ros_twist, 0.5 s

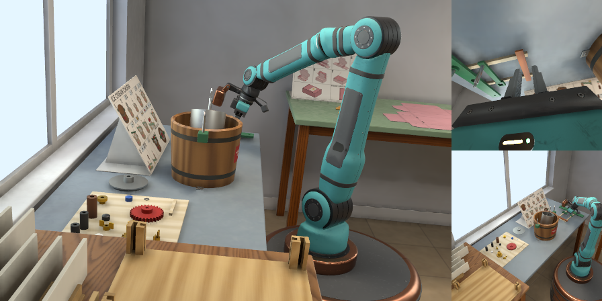R 459 -267 100, 35 4 -94, -9 100 1, 22. Base. Camera 168 1664 645, 15 -94 -31, -98 -18 8

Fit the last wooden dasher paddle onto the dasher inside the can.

twist: {linear: {x: 0.009, y: -0.014, z: -0.054}, angular: {x: 0.00, y: 0.01, z: -0.01}}
gripper: {position: 0.022}
cmd_vel: {linear: {x: 0.000, y: 0.000}, angular: {z: 0.000}}
